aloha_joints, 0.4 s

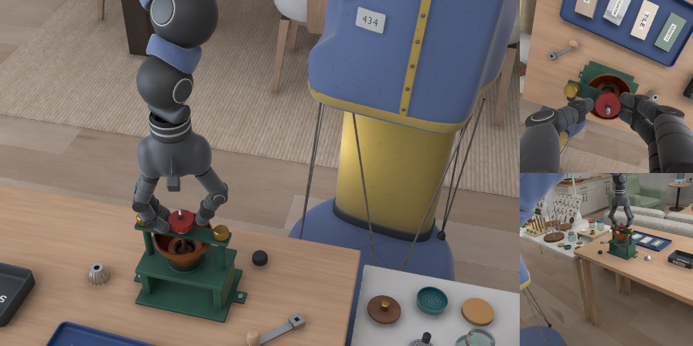R joints 135 28 -135 109 -58 30 -133, 738 -187 190, 0 0 -100, 44 -90 0, 42, tips 0 -32 176, 15 32 178, -15 32 178. Torso joints 526. Camera 1332 227 925, -68 -31 -67, -41 91 0
[2.362, 0.491, -2.362, 1.906, -1.014, 0.526, -2.316, 0.27, 0.000, -0.032, 0.176, 0.015, 0.032, 0.178, -0.015, 0.032, 0.178, 0.526]

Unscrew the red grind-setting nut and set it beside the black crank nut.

[2.306, 0.527, -2.271, 1.888, -1.112, 0.503, -1.533, 0.28, 0.000, -0.034, 0.176, 0.015, 0.032, 0.178, -0.015, 0.032, 0.178, 0.525]
